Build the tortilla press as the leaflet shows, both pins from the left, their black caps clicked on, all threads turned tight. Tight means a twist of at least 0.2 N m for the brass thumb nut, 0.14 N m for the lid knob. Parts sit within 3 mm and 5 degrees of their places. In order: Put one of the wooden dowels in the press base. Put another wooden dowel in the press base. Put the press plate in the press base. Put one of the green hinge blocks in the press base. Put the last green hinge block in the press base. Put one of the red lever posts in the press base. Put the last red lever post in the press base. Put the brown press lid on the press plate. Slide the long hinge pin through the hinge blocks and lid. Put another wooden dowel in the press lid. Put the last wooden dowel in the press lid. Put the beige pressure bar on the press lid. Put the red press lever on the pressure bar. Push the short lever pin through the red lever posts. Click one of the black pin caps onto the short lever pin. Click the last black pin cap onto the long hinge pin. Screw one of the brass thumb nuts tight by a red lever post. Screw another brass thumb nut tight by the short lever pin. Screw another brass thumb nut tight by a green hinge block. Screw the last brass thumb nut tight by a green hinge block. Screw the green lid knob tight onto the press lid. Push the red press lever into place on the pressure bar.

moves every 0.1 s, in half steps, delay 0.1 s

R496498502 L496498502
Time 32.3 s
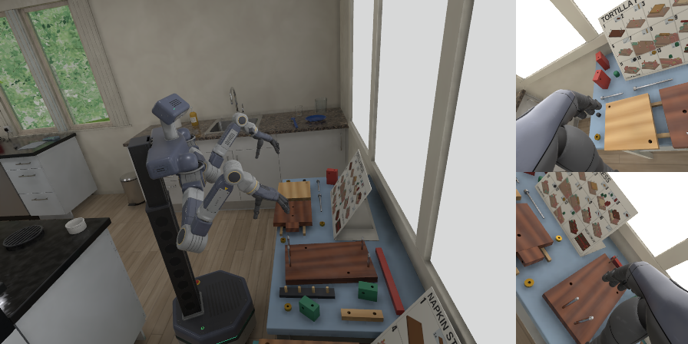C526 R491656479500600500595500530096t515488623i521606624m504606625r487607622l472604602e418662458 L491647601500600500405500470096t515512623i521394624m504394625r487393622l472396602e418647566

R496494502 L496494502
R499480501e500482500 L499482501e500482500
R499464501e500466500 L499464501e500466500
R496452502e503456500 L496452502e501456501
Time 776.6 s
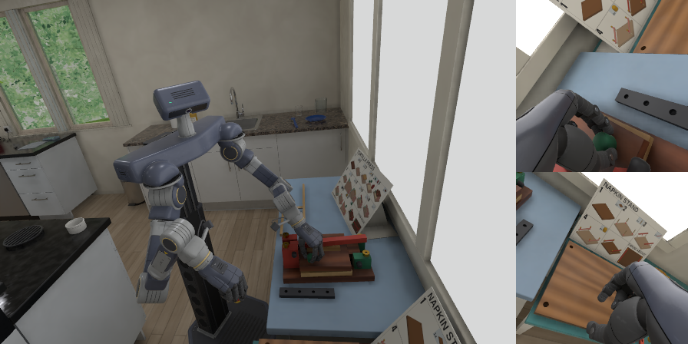C526 R463663391500600500595500470018t515524625i516569625m507544574r490540566l478539559e393672414 L525701461500600500423500564018t516474625i524445625m506438625r490460564l479461558e503674554

Lt502476493i498511496m500513495r500500497
Lt502474491i498511495m500515494r500500497l501500498
Lt502471490i497512495m499516493l501499498
Lt502470489m498517492r500500497l500500498
Ll500500498
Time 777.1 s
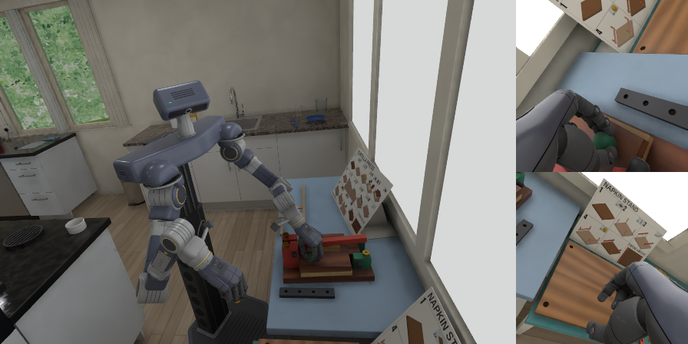C526 R463663391500600500595500470018t515524625i516569625m507544574r490540566l478539559e393672414 L525701461500600500423500564016t516473624i524447625m507438626r490460561l479461555e503674554

L503498506500516500500i497512495r500499497l500500498
L503498506500548500500e515486531
L504498507500572500500
L506498506500582500500t499471489r500499498l500499499
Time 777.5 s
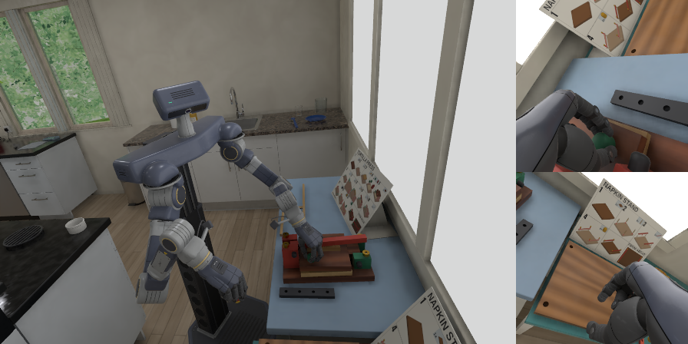C526 R463663391500600500595500470018t515524625i516569625m507544574r490540566l478539559e394672414 L524701461500600500441499580014t519472624i523446625m504439625r490459558l479460553e506671559

L504496504499568499500
L504496504499536499500t491473490i497514494m501513494l500499499
L504496504499512499500t489474489r499499499l500499499
Lt494473489
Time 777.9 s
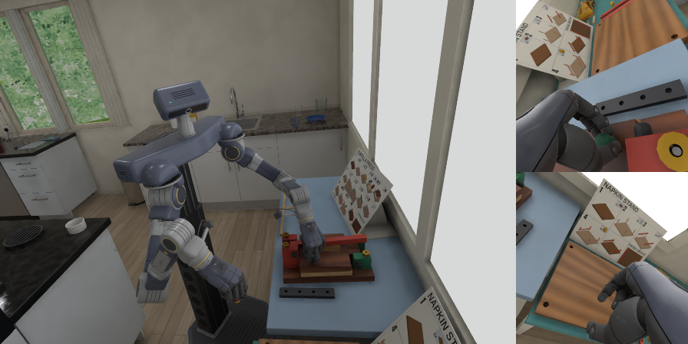C526 R463663391500600500595500470018t515524625i516569625m507544574r490540566l478539559e393672414 L524701461500600500475499597011t525470624i523445625m504442625r490458556l478459552e508668561

hold
L510492507t495473489i498514494m500515493r500499500
L510482507
L509470505
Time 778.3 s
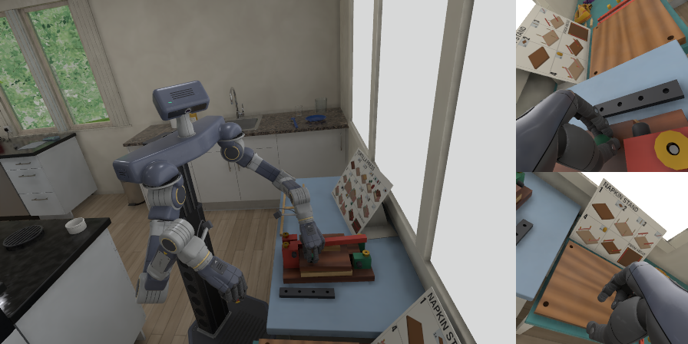C526 R463663391500600500595500470018t515524625i516569625m507544574r490540566l478539559e393672414 L524701461500600500476500597006t525466623i522448625m505441625r490458556l478458551e508668562

L509464505
L512470508t496486494i498509496m500510495
L503482506t493499500i500499499m501493502r500500503l500500502
L499488501t492515503i501487501m501478506r500503505l501502507
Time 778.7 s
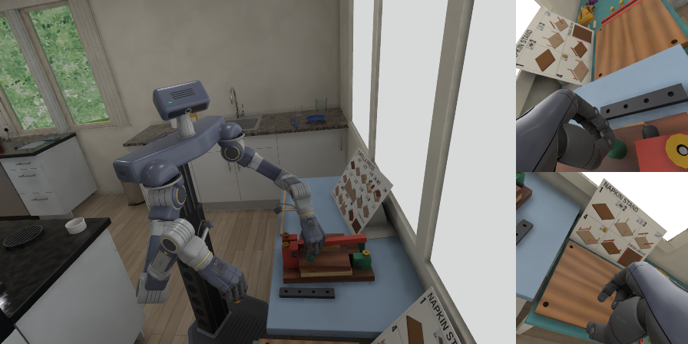C526 R463663391500600500595500470018t515524625i516569625m507544574r490540566l478539559e394672414 L526695462500600500475500597000t523457620i522448625m505455619r490457556l478458551e511666561

L496490502t492521504i502484501m501478505r500503509l501502505e508490500
L496492502i501483501m501482503l500501503
Lt498511502l500500502
Li500495500
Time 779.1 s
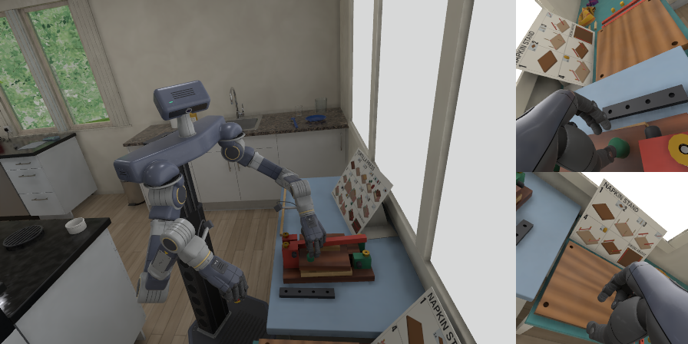C526 R463663391500600500595500470018t515524625i516569625m507544574r490540566l478539559e393672414 L525693462500600500476500597031t515476624i523431626m506430625r490460565l478460557e512665561

Lm500499500
Lr500500501l500500501
L499492501500502500500
L499476504500506500500l501500501
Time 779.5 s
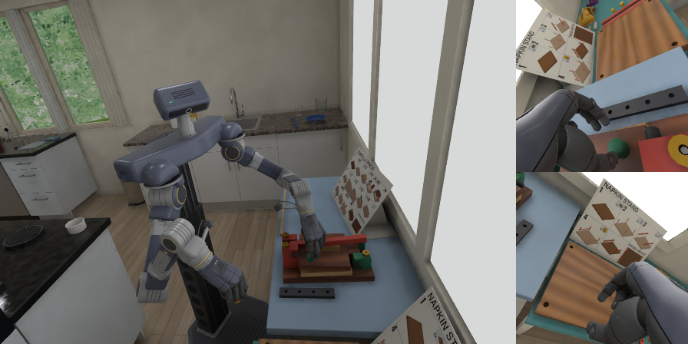C526 R463663391500600500595500470018t515524625i516569625m507544574r490540566l478539559e393672414 L525693462500600500476500597036t515479625i523428626m506428625r490460566l478460558e512665561

L499474504500514500500
L499492507500526500500
L499510510500534500500l500501501
L500516511499536501500
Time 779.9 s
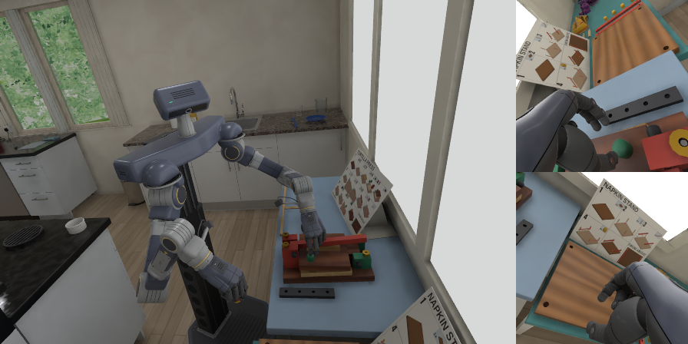C526 R463663391500600500595500470018t515524625i516569625m507544574r490540566l478539559e393672414 L525690462500600500487500599036t515479625i523428626m506428625r490460566l479460559e514663561

L499516510499534501500
L499516510500530500500
L497512509500522500500
L497504506500512500500
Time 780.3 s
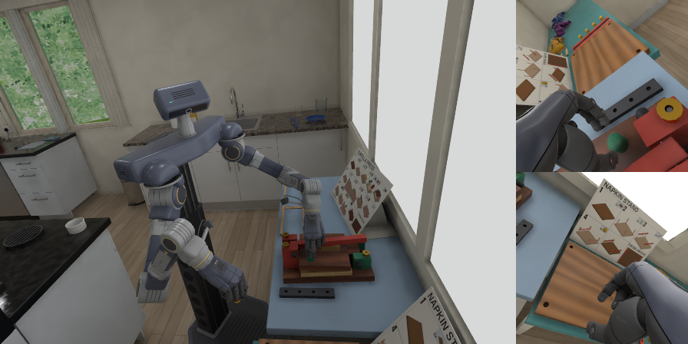C526 R463663391500600500595500470018t515524625i516569625m507544574r490540566l478539559e393672414 L525694464500600500514500599036t515479625i523428626m506428625r490460567l479461560e514662562

hold
hold
L499500501
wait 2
L499500501
hold
L499500501
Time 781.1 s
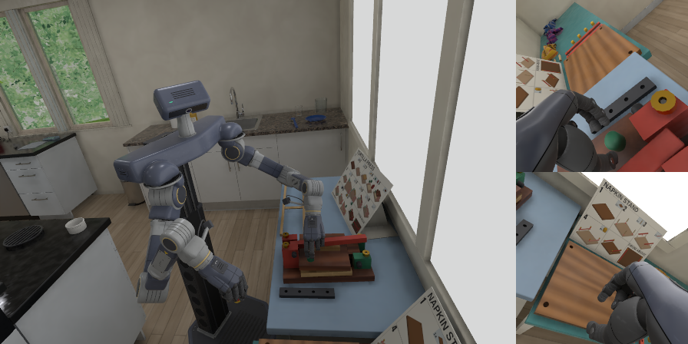C526 R463663391500600500595500470018t515524625i516569625m507544574r490540566l478539559e393672414 L525694464500600500517500598036t515479625i523428626m506428625r490460567l479461560e514662562

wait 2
L497512503
L497524503e496506504
L499528504
L500524503
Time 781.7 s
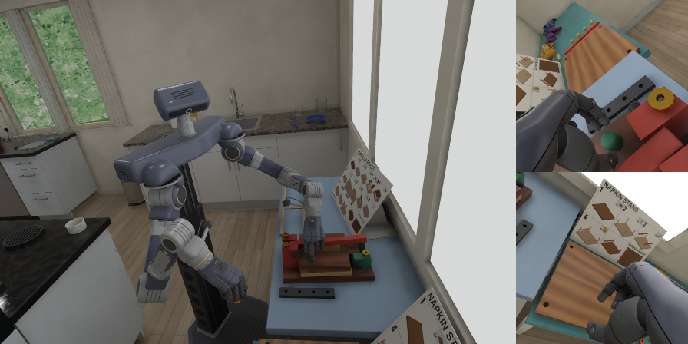C526 R463663391500600500595500470018t515524625i516569625m507544574r490540566l478539559e393672414 L525697464500600500517500598036t515479625i523428626m506428625r490460567l479461560e513663562

L497516503
Lt501501500
hold
Lt501501499
